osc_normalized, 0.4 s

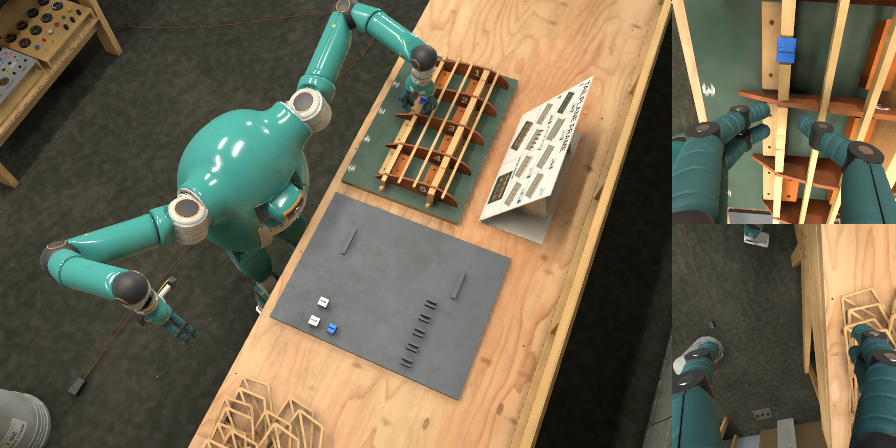R 225 -455 237, 4 3 -100, 98 18 5, 126, tips 0 -75 146, 12 74 147, -12 74 147. L 214 522 107, -4 2 -100, 95 31 -4, 26, tips 0 22 145, 12 -21 146, -12 -21 146. Base. Camera 911 -470 1681, -35 30 -89, 73 68 -6

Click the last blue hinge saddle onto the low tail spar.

[0.000, 0.000, 0.000, 0.000, 0.000, 0.000, -1.00, 0.000, 0.000, 0.000, 0.000, 0.000, 0.000, 0.000, 0.000, 0.000, 0.211, -0.542, 0.009, -0.002, -0.011, 0.000, 0.57, 0.000, 0.000, 0.000, 0.000, 0.000, 0.000, 0.000, -0.006, 0.000, 0.000, 0.000, 0.000]
